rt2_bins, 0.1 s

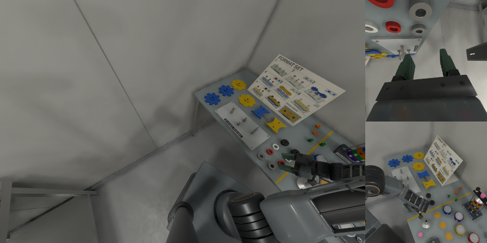R 405 -147 958, 4 71 -70, -100 5 -1, 58. Base. Camera -3 204 1600, 43 28 -86, 55 -84 0

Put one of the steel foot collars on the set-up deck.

0 128 128 121 128 128 128 98 128 128 128
